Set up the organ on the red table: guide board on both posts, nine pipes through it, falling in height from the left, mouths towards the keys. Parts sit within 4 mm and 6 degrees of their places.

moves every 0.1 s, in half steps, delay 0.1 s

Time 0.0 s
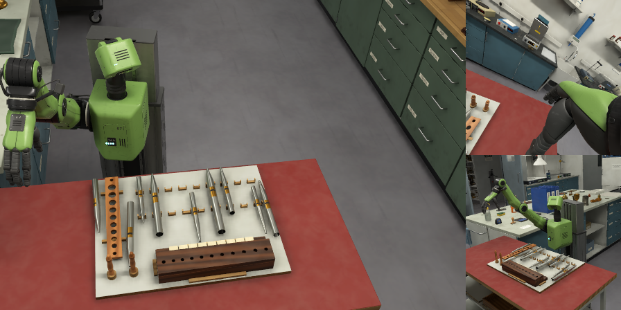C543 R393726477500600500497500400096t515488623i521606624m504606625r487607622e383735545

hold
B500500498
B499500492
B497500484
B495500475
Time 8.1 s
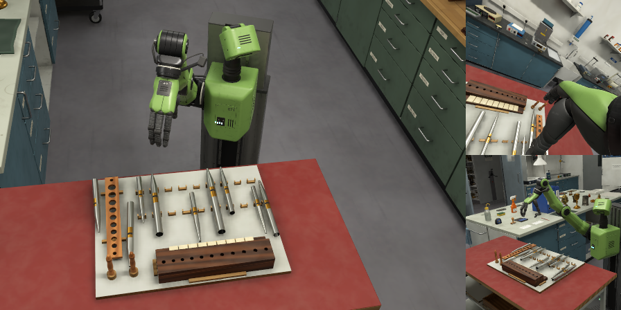C543 R476726515500600500485500401096t515488623i521606624m504606625r487607622e473734585

B507500575
B507500570
B507500566
B506500561
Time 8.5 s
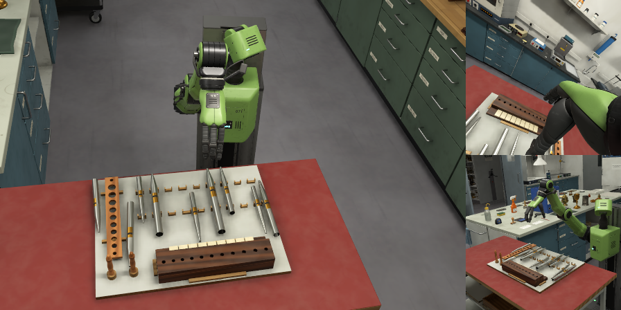C543 R507726506500600500507500400096t515488623i521606624m504606625r487607622e489734574

B506500556
B505500550
R498500500 B504500544
B504500538
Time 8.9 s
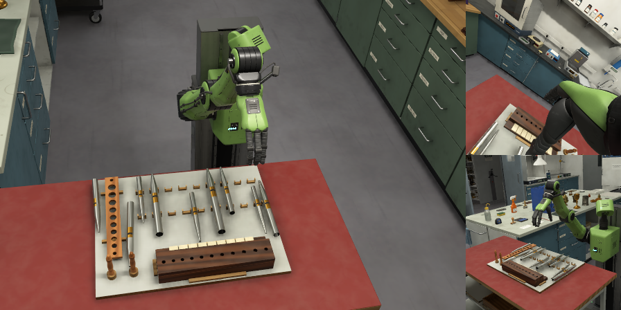C543 R532726504500600500523500403096t515488623i521606624m504606625r487607622e504734568

B504500531
R498500499 B503500525
B502500519
B501500512
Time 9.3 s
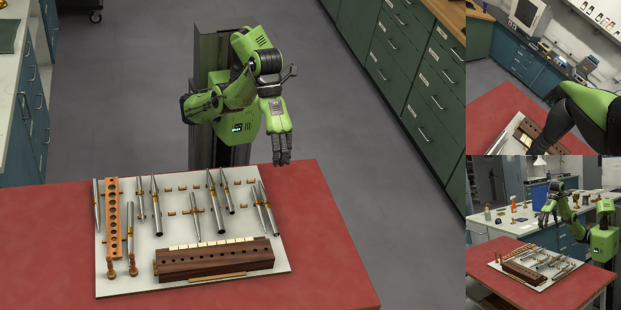C543 R544726504500600500530500405096t515488623i521606624m504606625r487607622e512734565

hold
R498500500
hold
hold
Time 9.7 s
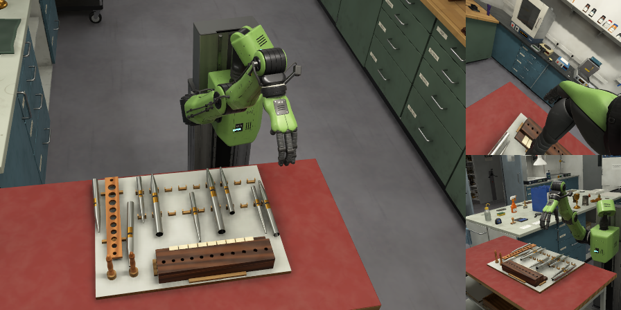C543 R547726505500600500533500405096t515488623i521606624m504606625r487607622e514734565

hold
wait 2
Ri501500500m501500500r500484501
Ri502500500r500456492
Ri502500500m502500500r502438465
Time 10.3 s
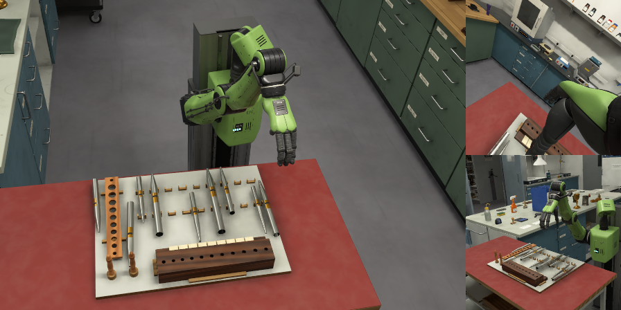C543 R547726504500600500532500405096t515488623i521606624m504606625r487603622e514735565

Rr503454448
hold
Rr501497481
Rr500500492
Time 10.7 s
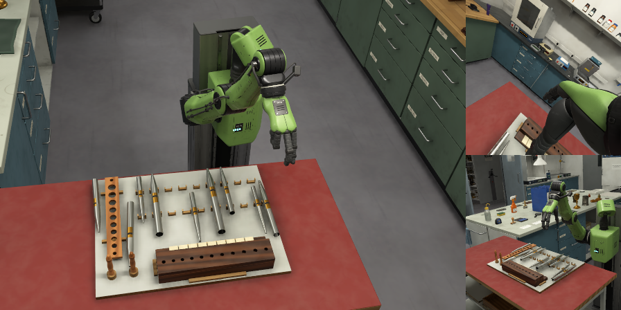C543 R547726504500600500532500405096t515488623i523606624m506606625r490540574e514735565

hold
R500496500e500496500
R500488500e500488500
R500478500e500478500
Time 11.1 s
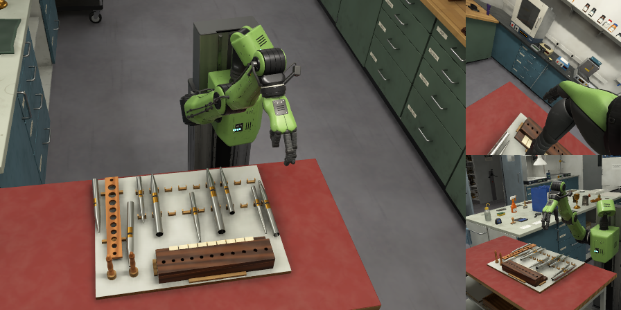C543 R547726504500600500532500405096t515488623i523606624m506606625r490540566e514734565

R500468500e500468500
R500458500e499456504
R500450500e495442514
R500444500e492428525
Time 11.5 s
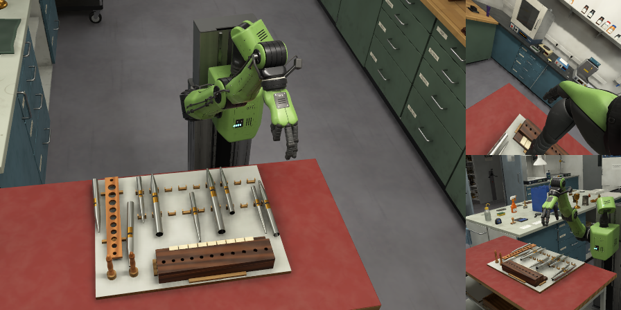C543 R547720504500600500532500405096t515488623i523606624m506606625r490540566e514728565

R500446500e494436518
R502448500e498446509
R501454498e500456500
R501452498e499452502
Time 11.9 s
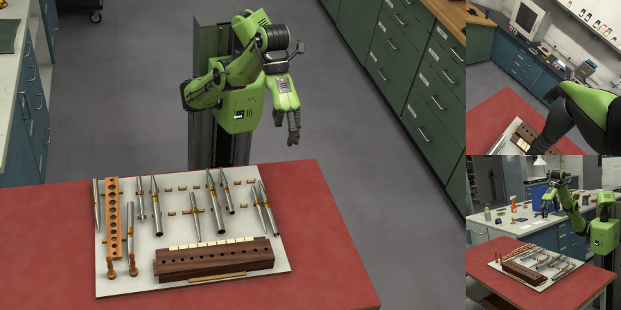C543 R547708505500600499532499405096t515488623i523606624m506606625r490540566e513714568

R502452500e500454502
R500452502e500454500
R500454500e500456500
R501454498e500456500
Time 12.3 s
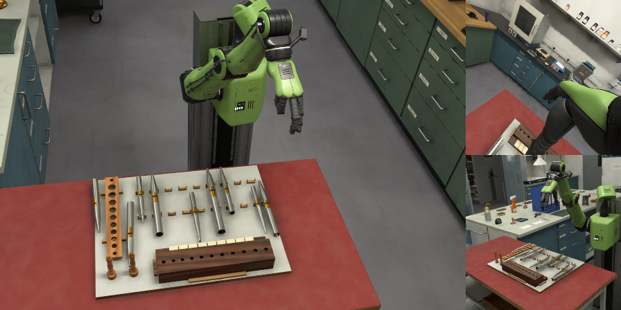C543 R547698505500600499532499405096t515488623i523606624m506606625r490540566e513704568

R501454498e500456500
R500450500e499452504
R500450500e499452502
R500450500e499452502
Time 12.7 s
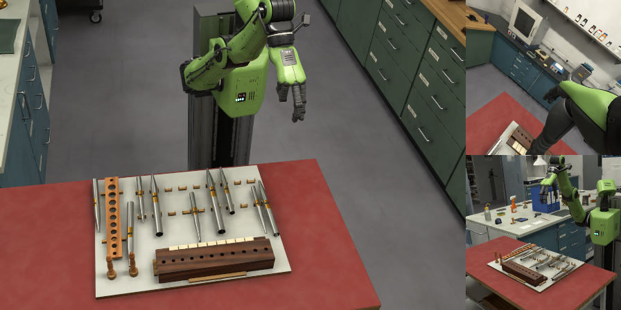C543 R547689504500600499532500405096t515488623i523606624m506606625r490540566e513694568

R502452500e500454502
R502454500e500456500
R502454500e500456500
R500452500e500454500
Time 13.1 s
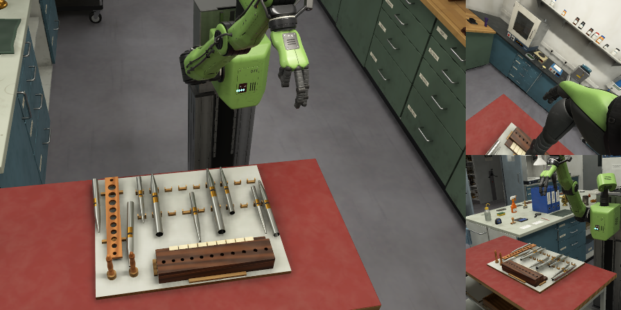C543 R547678504500600499532499405096t515488623i523606624m506606625r490540566e513684568

R500452500e500454500
R500458500e504466491
R500466498e510486473
R501478498e507492478
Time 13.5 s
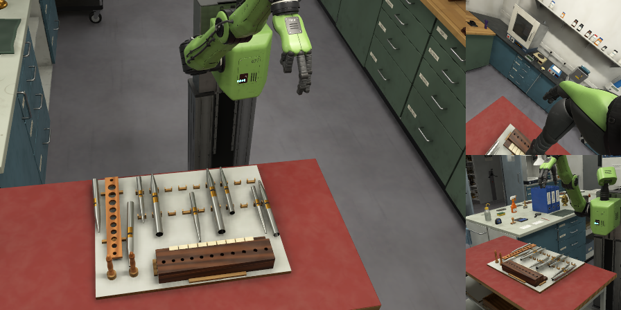C543 R547668505500600500532500405096t515488623i523606624m506606625r490540566e513675567

R501488498e502494491
Re500496500
hold
hold
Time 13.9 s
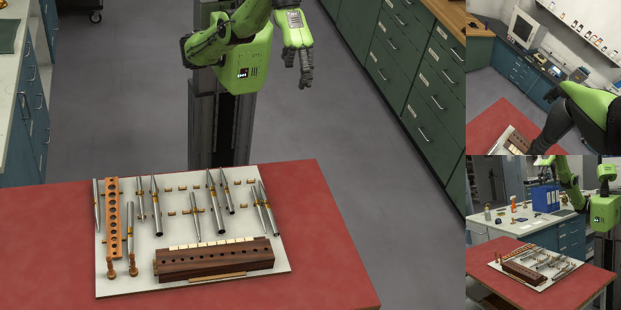C543 R547665504500600500532500405096t515488623i523606624m506606625r490540566e514674564

hold
hold
R487510481501502498500t500507501i500489501m500492500
R473524459503506495500t500512501i500485501m500488500
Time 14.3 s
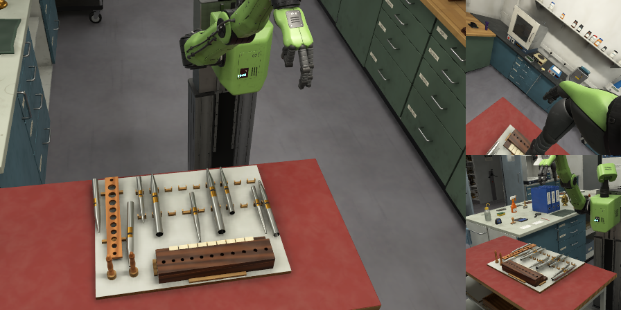C543 R547665504500600500532500405096t515488623i523606624m506606625r490540566e514674565

R460540440504510493500t500512501i501487500m500488500
R451550428506512492500t500512500i501489500m500488500
R442558428506514492500t500513500i500488500m500488500
R437560433506516492500t500513500i500488500m500488500
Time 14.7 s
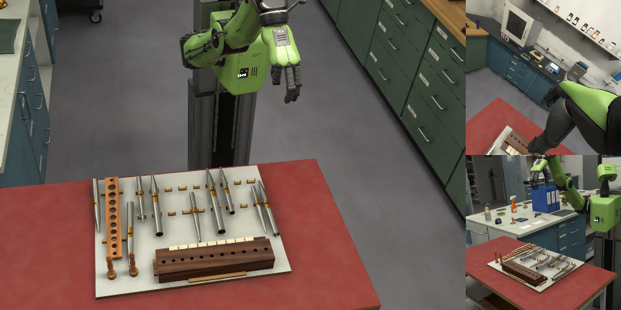C543 R539673493505600503526501404073t515502624i524588625m506592625r490540566e510679558

R437564438507516494500t500512500i500488500m500488500
R436564442507516494500t500511500i500488500m500488500
R433566447507518494500t500510500i500495500m500488500
R429568450507518496500t500509500i500495500m500495500
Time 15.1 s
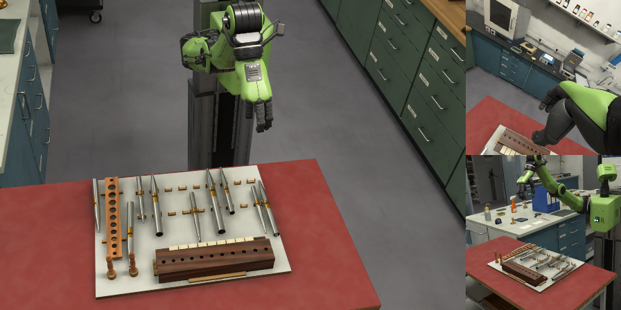C543 R528684482509599507516505401045t515516624i524574625m506578625r490540566e503689549

R428568454505518497500t500503500m500495500
R429568456503518497500t500503500
R428570461504518499500t500506499i499496499m500495499
R427572463504518499500t500502500i500499500m500499500
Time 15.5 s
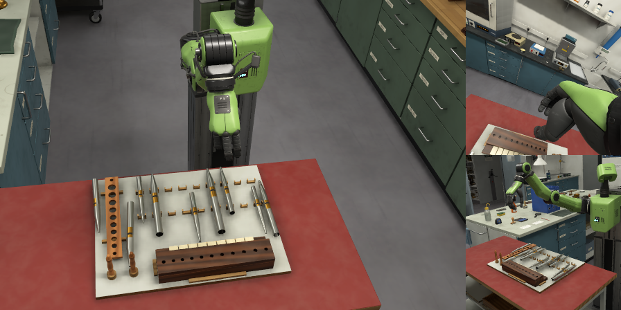C543 R513698471514599509503509400029t515524624i524568626m506569625r490540566e495700542

R426574468502520500500
R426572469502520500500
R427574471502520501500i500501500
R428574475500520502500
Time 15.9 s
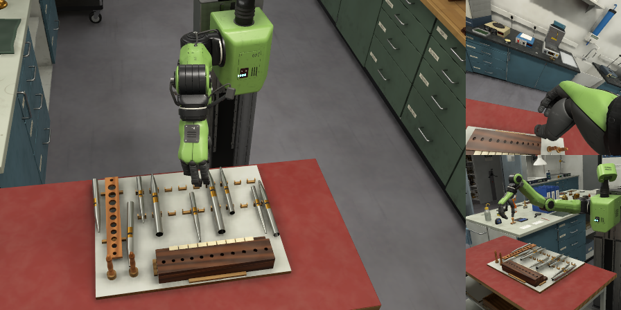C543 R495716463516598510487512401025t515527624i524567625m506567625r490540566e487712538

R427576480499520504500
R425576482499520504500
R426576484499520504500
R426576486499520504500
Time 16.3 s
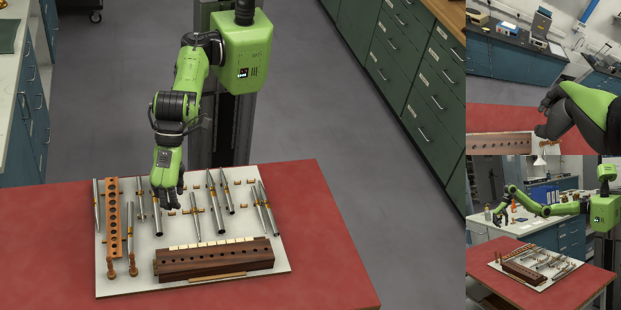C543 R482730458515599508475511404025t515527624i524567625m506567625r490540566e479725536

R425576490500520506500
R424576495498520507500
R425576499498520509500
R426576500498518509500
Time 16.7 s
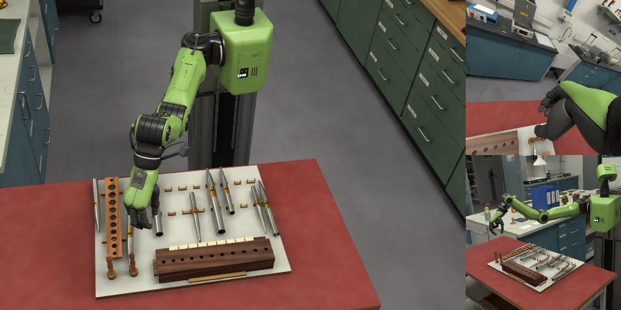C543 R464748455512599505458509410025t515527624i524567625m506567625r490540566e471737537

R424576503498518509500
R425574507496518509500
R430574508496518509500
R438572510498516509500
